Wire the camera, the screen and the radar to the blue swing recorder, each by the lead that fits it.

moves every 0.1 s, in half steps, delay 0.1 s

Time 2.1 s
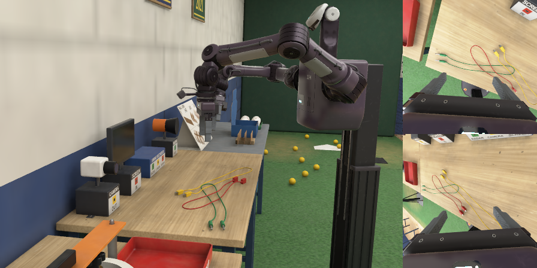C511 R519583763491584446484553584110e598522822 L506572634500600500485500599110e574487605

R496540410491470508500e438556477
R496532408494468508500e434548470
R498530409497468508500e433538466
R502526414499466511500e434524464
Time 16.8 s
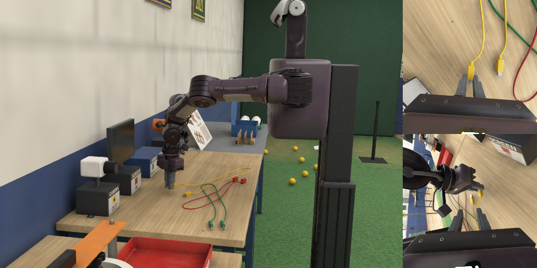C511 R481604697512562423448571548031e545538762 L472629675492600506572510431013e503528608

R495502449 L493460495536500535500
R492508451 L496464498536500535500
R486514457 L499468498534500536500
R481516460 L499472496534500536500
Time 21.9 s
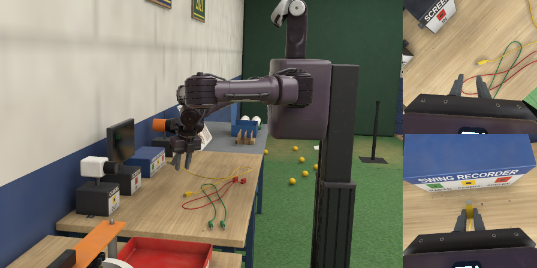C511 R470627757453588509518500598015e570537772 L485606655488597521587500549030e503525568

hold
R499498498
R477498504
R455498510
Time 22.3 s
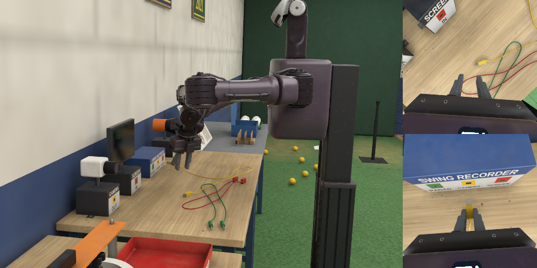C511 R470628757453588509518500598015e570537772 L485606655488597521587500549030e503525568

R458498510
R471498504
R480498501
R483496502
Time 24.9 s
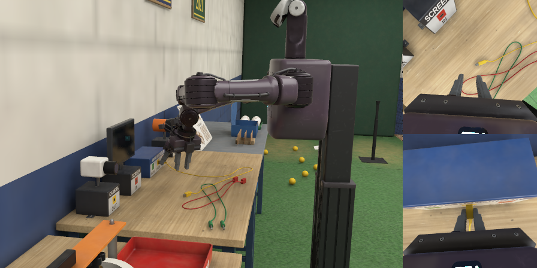C511 R457628760453588509518500598015e559541769 L485606655488597521587500549030e503525568

R502496496
R502496496498500501516
hold
hold
hold
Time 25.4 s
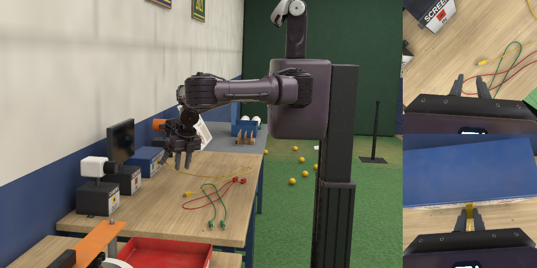C511 R457628760453588509518500598015e560541768 L485606655488597521587500549030e503525568

hold
hold
R503496500 L502498496500498500500
R507486499 L505500485505492496500
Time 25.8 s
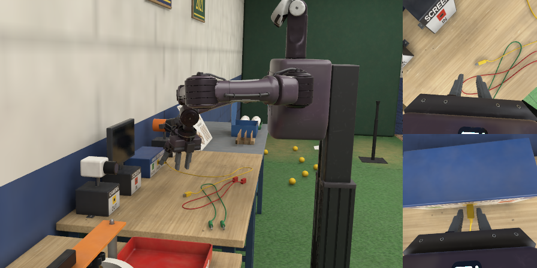C511 R457627759453588508518500598031e560541769 L485606655488597521587500549030e503525568

R516474491 L507500475510484494500
R531460457502496499500e509480508 L509500474515472490500
R542452421502492496500 L507500478519462486500
R544460398499480490500 L507500483524458487500
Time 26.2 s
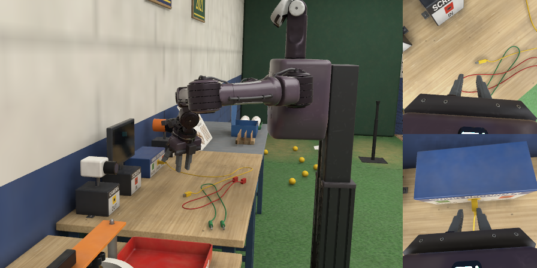C511 R461621753453588508516500599031e562539770 L486606651490596528578490562030e505527561

R540476388498468486500 L505500488525456489500
R536484383500458482500 L502500490525456489500e531520447
R536490383501454480500 L499498490527458492500
R538492385503452479500 L501496489529462493500
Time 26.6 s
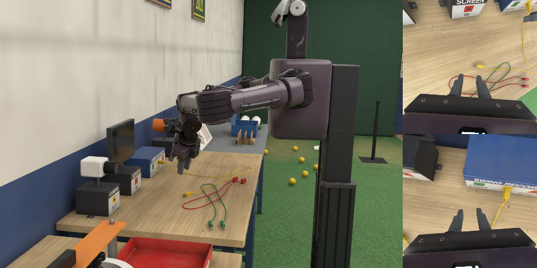C511 R470616729463593497490500600031e560538769 L486606648486590542551471581030e512533549

R539494384504450478500e427506462 L502496487532462494500
R538496385509448479500e420504453 L501496486534462497500
R535500388510450481500e413492443 L500496484534464499500
R535504388510450481500e407470433 L500496484534462502500
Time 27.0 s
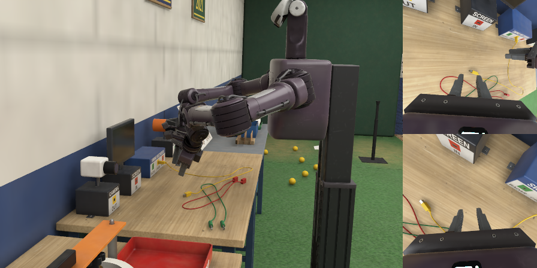C511 R479616701483598491450500586031e541538759 L486605645474577558523446581030e526539533

R533506389513450481500e403448422 L498496483531460502500
R534512390514454485500e406440407 L500498479527458503500
R531516396514460488500e417450392 L499496477521456506500
R526524411511470491500e439476402 L499496477512458505500
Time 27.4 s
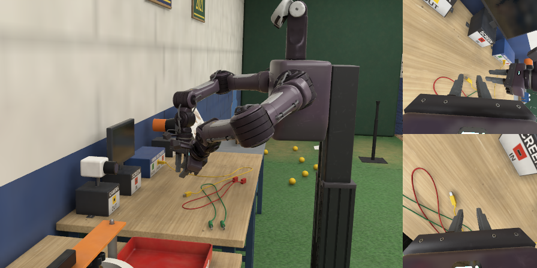C511 R485618677497600498423500564031e521527740 L485605641452564560499431572030e537543526

R520532429506482495500e461506425 L499498480504464502500
R516532457e480520456 L501502486502474499500
R507522481e493516480 L501498492501484502500
R505514496e496506490
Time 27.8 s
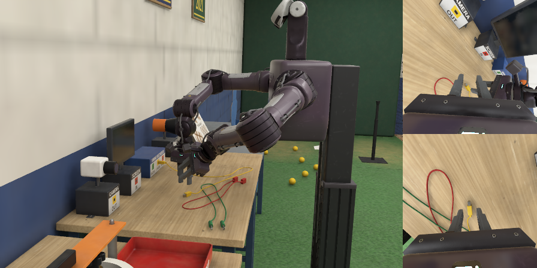C511 R488625666500600501418500557031e516529729 L485605637440562551485429569030e539545525

Re498500494
L503500500
hold
hold
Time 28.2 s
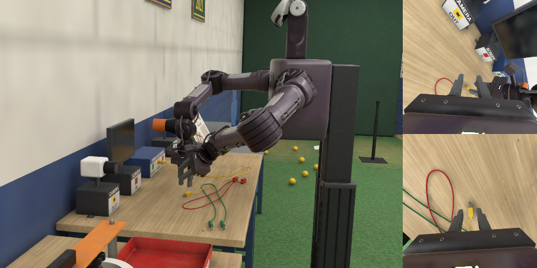C511 R488625666500600500418500557031e516529728 L485605637440562550485429569030e540545525

hold
R501498502 L503498503
R501498504 L502498506
L502498506
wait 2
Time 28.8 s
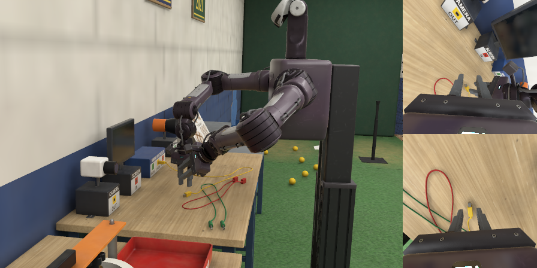C511 R488625666500600500418500557031e516529729 L485605637440562551485429569030e539545526

R503524500500498500500
R503548500
R504548502
R503536500
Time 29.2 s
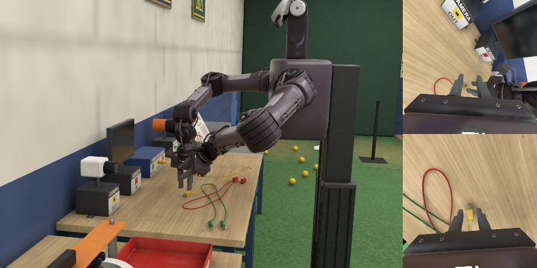C511 R488631666500600500418500557031e516532727 L485605637440562551485429569030e539545526

R503524500
R501512502498500501469
hold
R504500502500500500500
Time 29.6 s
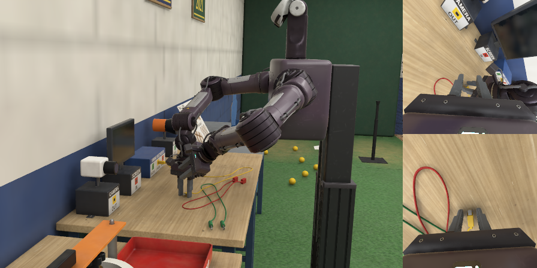C511 R488637666500600500418500557031e516535727 L485605637440562551485429569030e539545526

hold
hold
hold
hold
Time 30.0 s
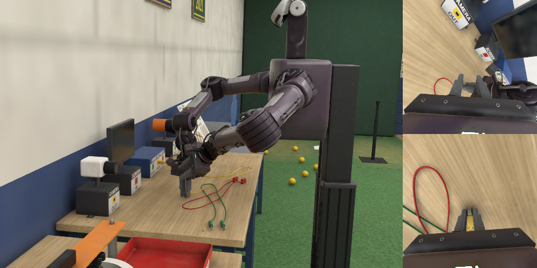C511 R488637666500600500418500557013e516535727 L485605637440562551485429569030e539545526

hold
R501494502 L503500503
R499474498497504497500 L505498509
R496454495493510492500 L509496513
R493452492486522483500 L508496522500502500500
